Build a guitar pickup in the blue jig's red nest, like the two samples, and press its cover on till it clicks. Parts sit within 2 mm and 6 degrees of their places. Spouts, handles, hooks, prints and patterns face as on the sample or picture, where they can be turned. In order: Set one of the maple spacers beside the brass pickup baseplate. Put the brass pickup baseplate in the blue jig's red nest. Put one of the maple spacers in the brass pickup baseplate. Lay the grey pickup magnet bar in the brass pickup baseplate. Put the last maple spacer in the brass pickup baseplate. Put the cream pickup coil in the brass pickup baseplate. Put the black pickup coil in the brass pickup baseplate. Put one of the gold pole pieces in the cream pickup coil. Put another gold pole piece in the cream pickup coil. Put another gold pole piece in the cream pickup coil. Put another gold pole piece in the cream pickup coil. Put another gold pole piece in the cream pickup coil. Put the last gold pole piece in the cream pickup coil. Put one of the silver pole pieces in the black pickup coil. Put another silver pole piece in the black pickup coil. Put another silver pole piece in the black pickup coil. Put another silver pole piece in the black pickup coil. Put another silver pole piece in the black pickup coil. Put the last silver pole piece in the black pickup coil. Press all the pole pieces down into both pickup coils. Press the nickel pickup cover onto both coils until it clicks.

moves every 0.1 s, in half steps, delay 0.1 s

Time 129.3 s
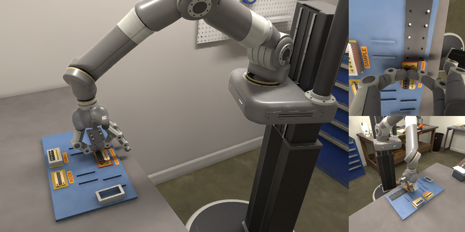C530 R441662468508600504591492541000t500488658i530595677m500509660r470594677e513532457

R500490502t500496500i500502499m500505500r500502499
R499484502i500515491r500516491
R496482509i500521488r500517491
R492484520499500502500i500522486r500516490
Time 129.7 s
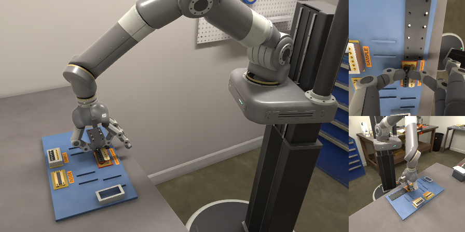C530 R441659469507600504591492542006t500484658i530608670m500513660r470607670e514530458

R485490541497500507500i500515489r500516489
R477494559496500509500r500513490
R474500566496500509500i500505496r500509493
R476506563496500509500
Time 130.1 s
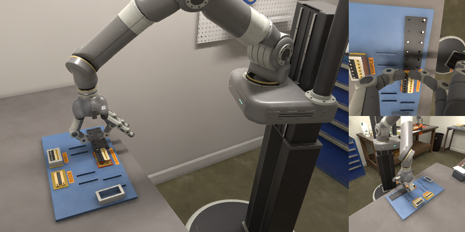C530 R436657480502600501591498542007t500484658i530622659m500514660r470623659e511528464

R482516545497500507500
R490522527
R494522512499500502500i500501499r500500499
R499520502
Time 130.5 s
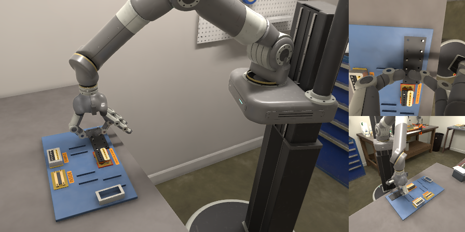C530 R433661487498600499591502542007t500484658i530624657m500514660r470624658e508529469

R500514502r500502498
R502510500
hold
R500502500
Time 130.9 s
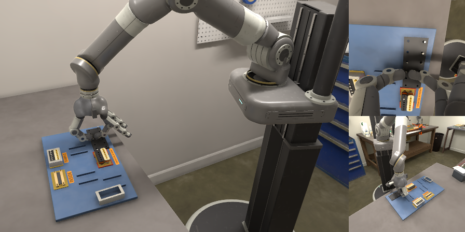C530 R433664487498600499591502542007t500484658i530625657m500514660r470623659e507530469

hold
hold
Rt500504500m500496500r500502498
Rt500505500m500495500
Rt500505500m500495500
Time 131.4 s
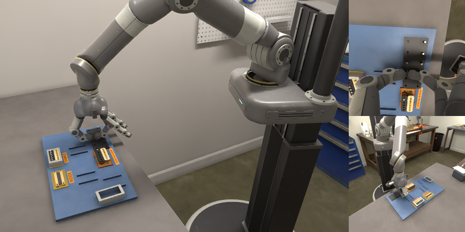C530 R433664487498600499591502542001t500486658i530625657m500511660r470623659e507530469

Rt500504500m500496500r500502498
Rt500500499m500497498
Rt500504496i500496504m500491494r500499500
Rt500509494i500493506m500485490r500496503
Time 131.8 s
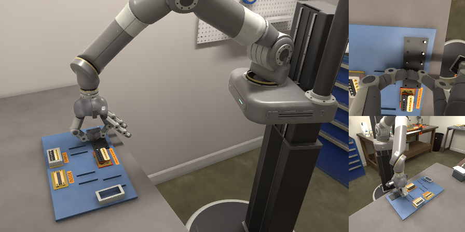C530 R433664487498600499591502542000t500488658i530624658m500509660r470621661e507530469

Rt500511493i500493506m500482488r500494505
R500498500i500492506r500494504
R500494500t500511493i500492506r500496503
R500488500i500492506r500496503
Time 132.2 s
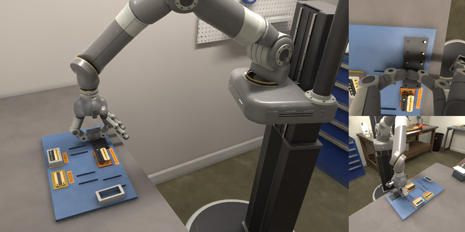C530 R433663487498600499591502542000t500488658i530614665m500509660r470612668e507530469

R500480500i500492505r500494504
R502474500i500492505r500497502
R506472490
R509474477i500493504r500499501
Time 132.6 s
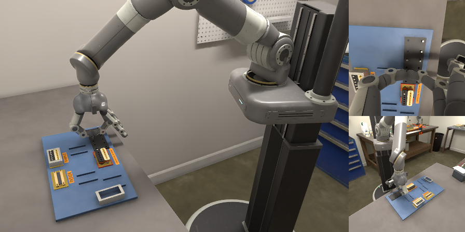C530 R434658486498600499591502542000t500488658i530605672m500509660r470608670e510527468

R518480455
R529488438500500500500r500499500
R531496429500500502500i500497501r500501499e532482470
R529502432
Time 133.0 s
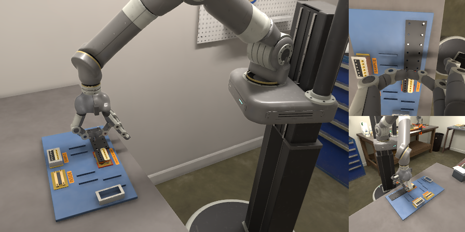C530 R439655474497600499591503542000t500488658i530599675m500509660r470603673e516523463

R523506449i500497501
R513508468498500500500i500496501
R505510486
R501512498
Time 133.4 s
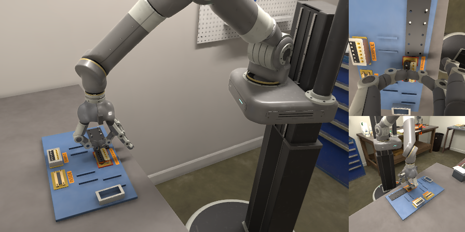C530 R442657466496600499591504542000t500488658i530594676m500509660r470603673e519523459

hold
hold
hold
R500504500502500500500
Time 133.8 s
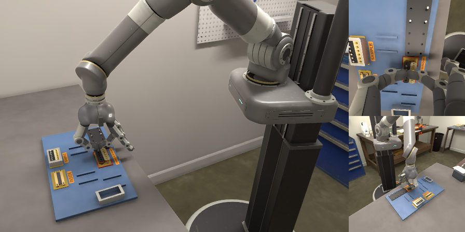C530 R442658466496600498591504542000t500488658i530594676m500509660r470603673e518523459

R500508500
R500510500
hold
R500502500
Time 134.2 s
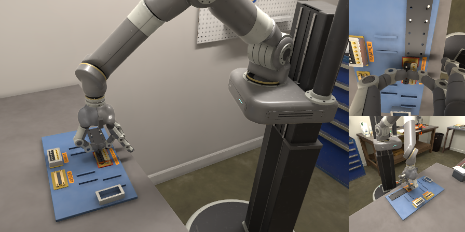C530 R442660466497600499591503542000t500488658i530594676m500509660r470603673e518524458

R500502500
hold
hold
R500508500503500495500t500513491i500501500m500479486
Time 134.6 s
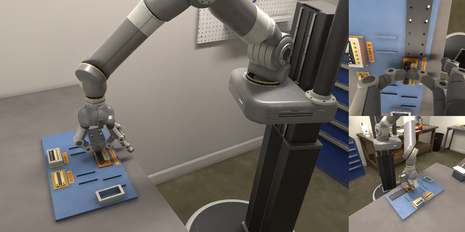C530 R442660466497600499591503542000t500488658i530594676m500509660r470603673e518525458

R498514499506500488500t500515490m500476483
R498524499507500486500
R498530500505500486500m500475483
R500528502504500491500
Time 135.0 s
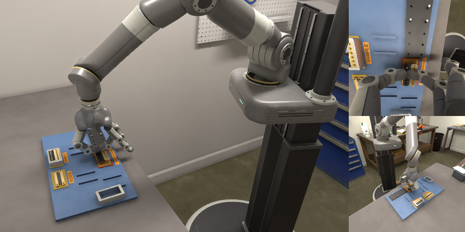C530 R442661466505600503591494541000t500488657i530595676m500509659r470603673e514530456

R502528501
R502528501
hold
hold
R502530501
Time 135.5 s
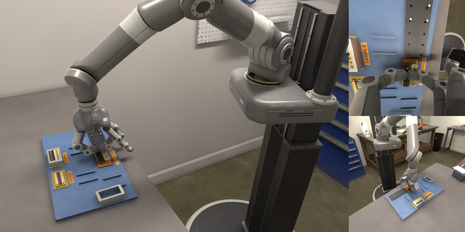C530 R442662466506600504591493541000t500488657i530595676m500510659r470603673e514532456

R502532501
R502532501
R502534501
hold
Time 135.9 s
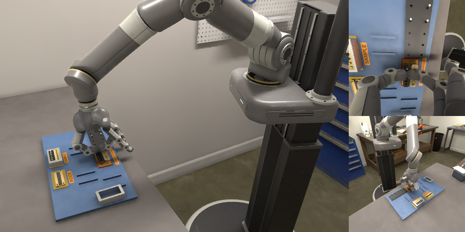C530 R442662466506600504591493541000t500488656i530595676m500510658r470603673e514532456

hold
R502516501t500511494m500480490r500504498
R502502501500500498500t500504498m500492497r500501499
R502498500t500499500m500501500r500499500
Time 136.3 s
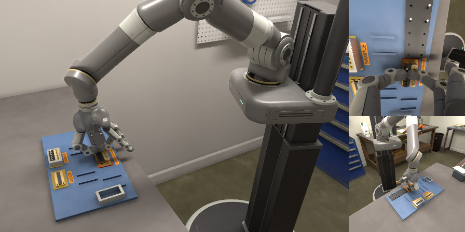C530 R442662466507600504591492541000t500488657i530595676m500509659r470605672e514531456

R502498500t500498499m500502499
R500490500
R499484502t500498500i500511494m500502500r500509495
R496484509t500498501i500517491m500502501r500514491
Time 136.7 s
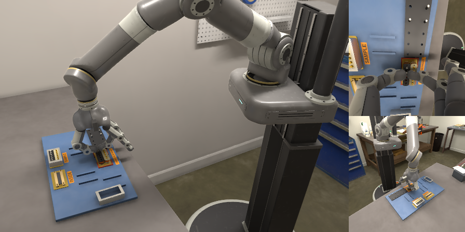C530 R442660466507600504591492541002t500486656i530598675m500511658r470605672e515530456

R492486520t500498501i500517490r500515490
R484488539499500504500t500498501i500515490m500502501r500510493
R478492554497500507500i500513490m500501501r500506495
R471496570496500507500i500510492m500501501r500506494
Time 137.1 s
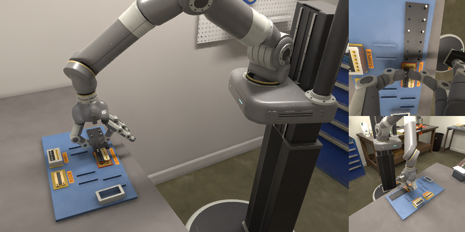C530 R439657474505600503591495541005t500485657i530619662m500513659r470619662e513528460

R467500578496500507500
R470504573496500507500r500504497
R475510561497500507500
R483516543499500504500i500501499
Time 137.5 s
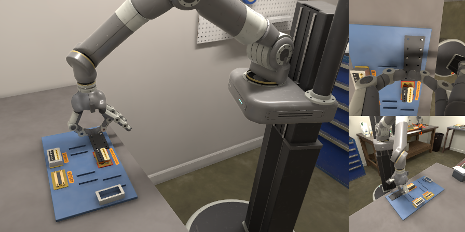C530 R432658489500600500591500542006t500484657i530624658m500513660r470625657e508528470

R489520525499500502500
R494520512
R499518504
R502514500
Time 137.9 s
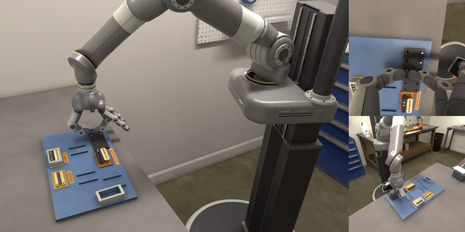C530 R430662493499600499591501542006t500484657i530625657m500513660r470625657e505531472

R500510500
R500506500
hold
hold
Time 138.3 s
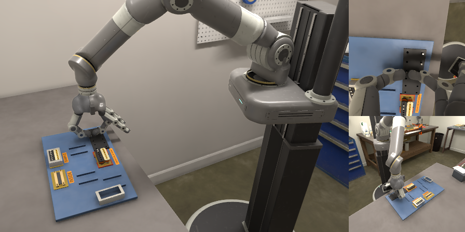C530 R430664493499600500591502542006t500484657i530625657m500513660r470625657e505532472

hold
Rt500505500m500495500
hold
Rm500495500
Rt500504500m500496500
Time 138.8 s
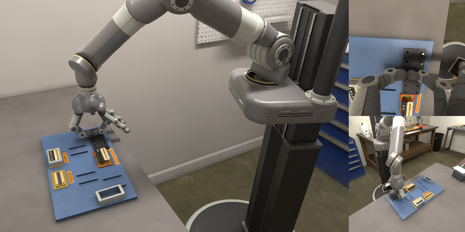C530 R430664493499600500591502542000t500488658i530625657m500509660r470625657e505532472

Rt500501499i500499501m500496498r500498501
Rt500505496i500494505m500489493r500495504
Rt500509493i500493506m500483488r500493506
Rt500511493i500492506m500482488r500492506
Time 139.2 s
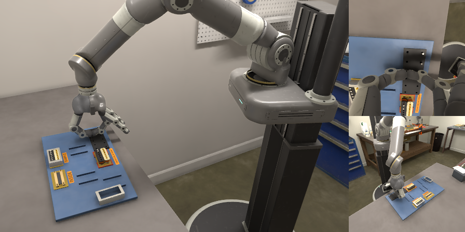C530 R430664493499600500591502542000t500488658i530620661m500509660r470620660e505532472

R500496500i500492506r500492506
R500492500i500492506r500492506
R500484500t500512493i500492505m500481488r500492505
R500476500i500492505r500492505
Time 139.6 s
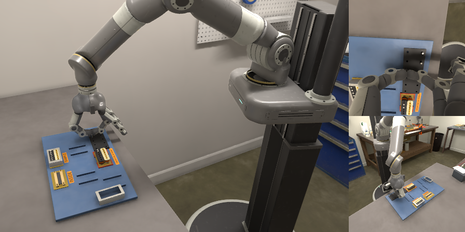C530 R430662493498600500591502542000t500488658i530610668m500509660r470610668e505531472

R503474495i500492505r500492505
R507474486i500492505r500492505
R514478470i500492504r500492504
R521484450500500502500i500493503r500494503
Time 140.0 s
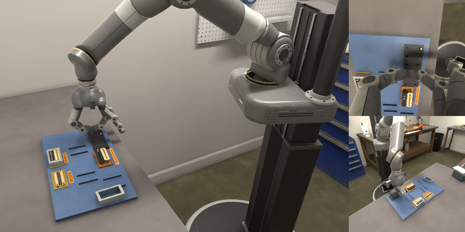C530 R432656489498600499591502542000t500489658i530601674m500509661r470600674e509527470

R529490432i500494503r500495502
R535496420
R535500420498500500500
R532502427
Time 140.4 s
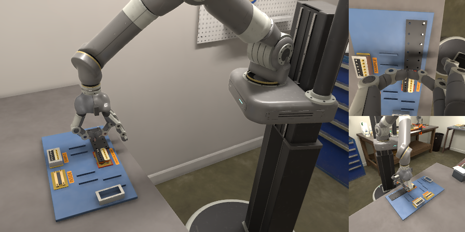C530 R439655473497600499591503542000t500489658i530595676m500509661r470596676e516523462

R526504445
R516506463
R508510482
R503512493498500500500
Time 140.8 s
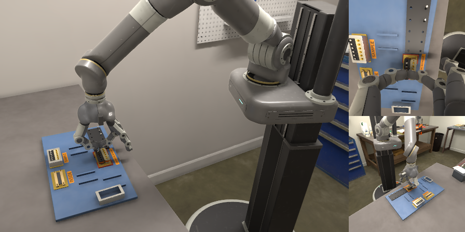C530 R443657464497600499591503542000t500489658i530595677m500509660r470595676e520523457

R500510500
R500504500
hold
hold
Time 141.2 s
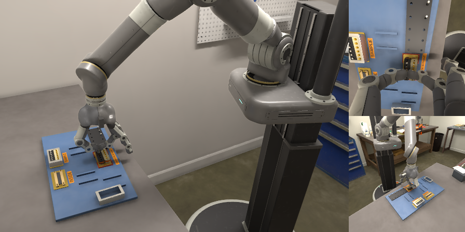C530 R443658464497600498591504542000t500489658i530595677m500509660r470595676e519523457

hold
R500504502500500502500
R500506502
R502508500
R500506500e497502505
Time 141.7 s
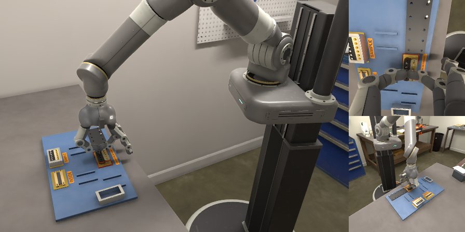C530 R443659464496600498591504542000t500489658i530595677m500509660r470595676e519524457

R500504500e497500505
Re499500502
hold
hold
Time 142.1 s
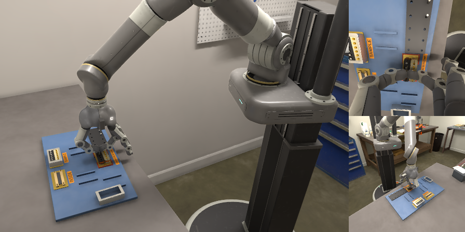C530 R443659464496600498591504542000t500488658i530595677m500509660r470595676e519524458

hold
hold
R498508500503500495500t500515489m500477484
R498514500506500488500t500516488m500476483r500499500
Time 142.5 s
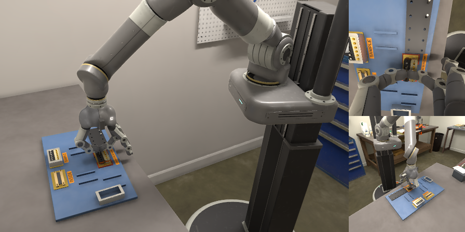C530 R443659464496600499591504542000t500488658i530595677m500509660r470595676e518525457

R498522500507500484500t500517488m500475483
R498528500507500484500
R500528500506500488500t500516490m500473482
R502530501
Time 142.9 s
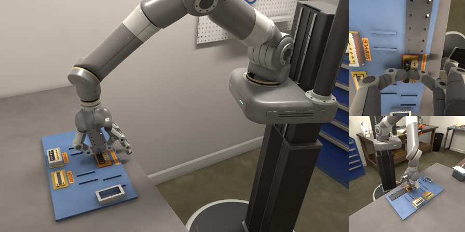C530 R443661464506600503591493542000t500489656i530595677m500511660r470594676e515531455

hold
R504526501
hold
hold
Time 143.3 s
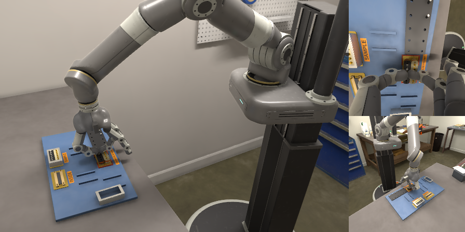C530 R443661464507600504591492542000t500490656i530595677m500511661r470594676e515531455

hold
hold
hold
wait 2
R502526501
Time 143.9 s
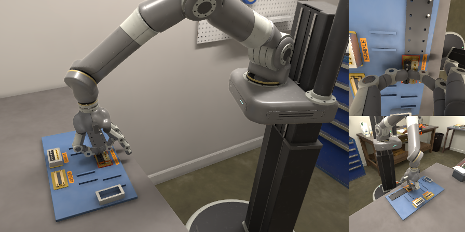C530 R443662464507600504591492542000t500490656i530595677m500511661r470594676e515532455

R502528501
R502530501
hold
hold
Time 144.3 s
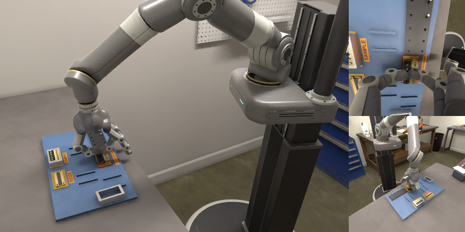C530 R443662464507600504591492542000t500490655i530595677m500511660r470594676e515532455

R504532501
R504536499
hold
R504538501
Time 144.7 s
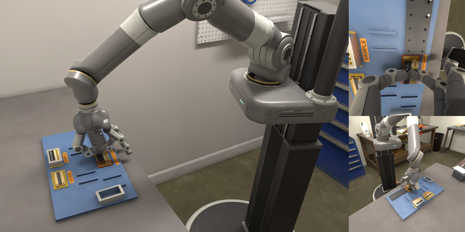C530 R443662464507600504591492542000t500490655i530595677m500511660r470594676e514532455

hold
hold
R504518501t500511495m500478487
R504502501t500504499m500492497
R504500499t500499500m500501500
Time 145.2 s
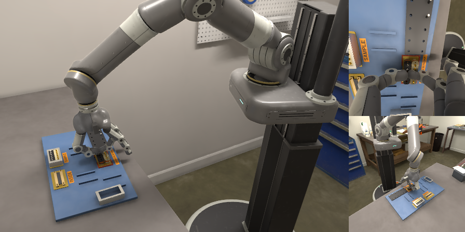C530 R443662464507600504591491542000t500490655i530595677m500511660r470594676e515532455

R502498500t500498499m500502500
R500492500t500498499
R499486502t500498500i500505497m500502500r500506498
R499484513t500497502i500517491r500515492
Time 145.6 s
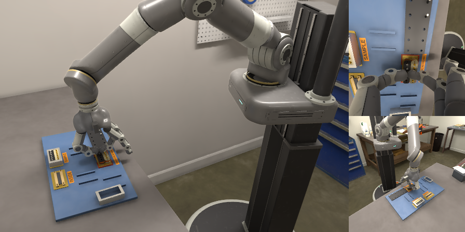C530 R443660464508600504591491542001t500488655i530595676m500513660r470595676e515530455

R498484525499500502500t500497502i500520488r500517491
R494488546499500504500t500497502i500516490r500516490
R491492566497500505500i500514490r500514490
R489498583496500507500i500510492r500511491
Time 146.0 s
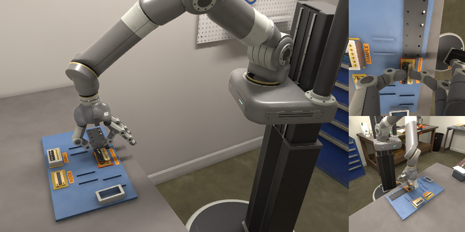C530 R442657471505600503591494542005t500485657i530615665m500514660r470614665e515527460

R487500593496500509500i500507494r500508493
R490506589497500507500
R491510576497500507500
R493516551
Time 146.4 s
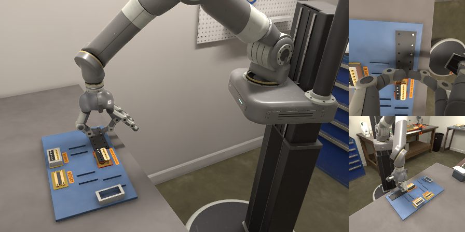C530 R439658490500600500591500542005t500485657i530624658m500514660r470624657e511524471

R497518531r500501500
R499520515500500502500
R499518504
R500514500
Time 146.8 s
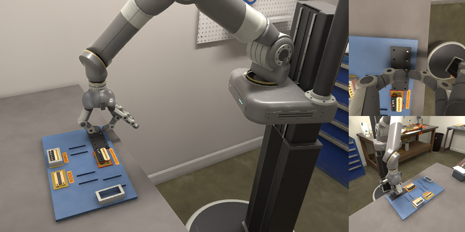C530 R438662497498600500591502542006t500485657i530624657m500514660r470625656e508526473

R500510498
R500506498
hold
hold
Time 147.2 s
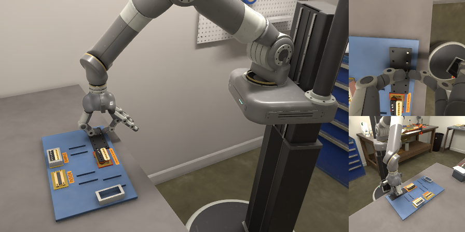C530 R438664496498600500591502542006t500485657i530624657m500514660r470625657e508527473

Rt500504501m500496500
Rm500495500
R500502500t500505500m500495500
Rt500500499m500499499
Rt500503498i500498502m500494497r500498501
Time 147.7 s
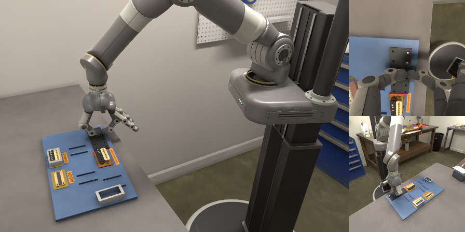C530 R438664496498600500591502542000t500488658i530624657m500510661r470625657e508527473

Rt500507496i500493506m500488493r500495504
Rt500511493m500482488r500493506
Ri500492506m500482488r500492506
Rt500512493i500492506r500492506
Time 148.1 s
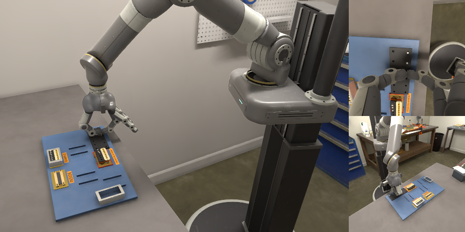C530 R438664496498600500591502542000t500488658i530618663m500509660r470619662e508527473

R500494500i500492506r500492506
R500486500i500492505r500492505
R502480501i500492505m500481488r500492505
R502476500i500492504r500492505
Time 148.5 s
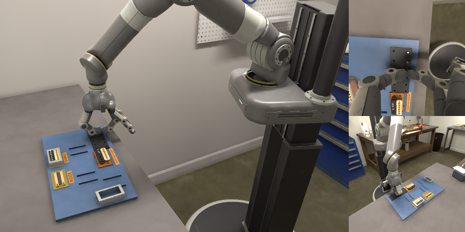C530 R438662496498600500591502542000t500489658i530608670m500509660r470609669e509525473

R502474489i500492504r500492505
R502474475i500493504r500492504
R509480451t500511492i500493503
R512488427r500496502
